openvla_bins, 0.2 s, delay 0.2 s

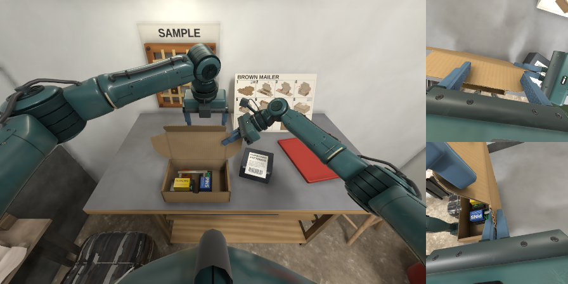R 45 -4 609, -79 47 40, 0 -65 76, 2. L -22 -61 539, 0 53 85, 100 0 0, 100. Base. Head 0 42. Camera 1426, 0 -74 -67

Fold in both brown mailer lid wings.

128 128 128 128 128 128 0 128 144 134 134 128 129 231 128 128 128 128 128
